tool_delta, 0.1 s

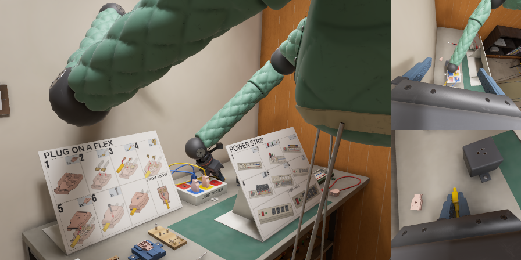R 107 494 1304, 50 76 41, 64 -1 -77, 13. L -128 -11 1157, 66 62 42, 55 -2 -83, 110. Base. Camera 517, 0 21 98, 100 0 0

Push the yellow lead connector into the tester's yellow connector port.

R508500492500500500487 L500500500 B500500500
